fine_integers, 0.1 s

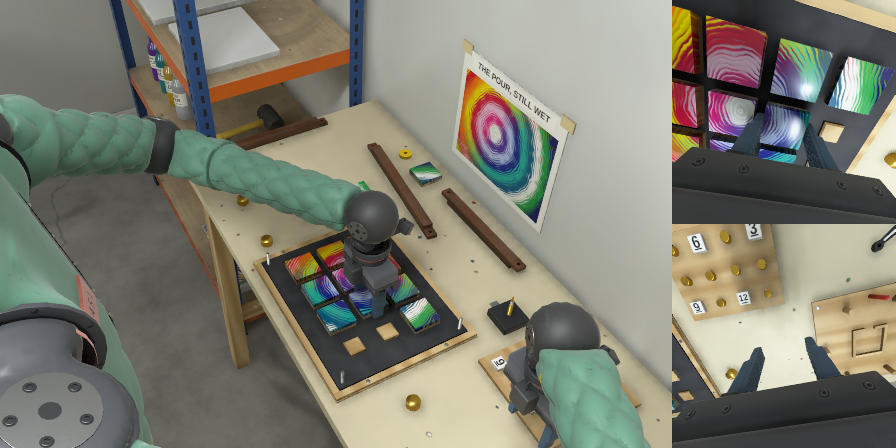R 652 -289 113, 0 0 -100, -6 -100 0, 57. L 616 83 34, 0 0 -100, -5 -100 0, 53. Base. Camera 144 -590 1029, 37 61 -70, 85 -52 -1
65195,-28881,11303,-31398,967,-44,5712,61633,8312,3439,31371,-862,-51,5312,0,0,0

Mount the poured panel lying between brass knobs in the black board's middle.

65195,-28877,11293,-31400,966,-42,5712,61602,8345,2886,31361,-860,-4,6314,-1,1,-1
